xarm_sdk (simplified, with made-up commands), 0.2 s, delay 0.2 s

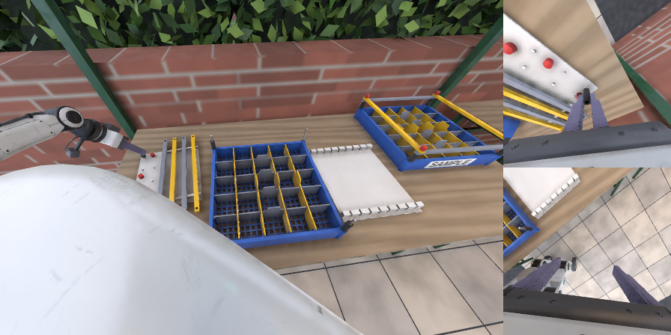R 350 -370 295, 0 1 -100, -8 -100 -1, 128. L 305 714 53, 45 9 -89, -18 98 0, 17. Base. Head 33 50. Camera 135 42 550, 54 35 -77, 54 -84 0
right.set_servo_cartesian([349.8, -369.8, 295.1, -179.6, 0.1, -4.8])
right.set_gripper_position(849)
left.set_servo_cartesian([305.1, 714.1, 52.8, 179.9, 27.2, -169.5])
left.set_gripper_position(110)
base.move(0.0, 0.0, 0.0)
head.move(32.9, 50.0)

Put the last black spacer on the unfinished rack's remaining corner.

right.set_servo_cartesian([349.6, -370.2, 295.0, -179.6, 0.1, -4.8])
left.set_servo_cartesian([330.6, 680.8, 131.2, 180.0, 26.8, -170.8])
left.set_gripper_position(0)
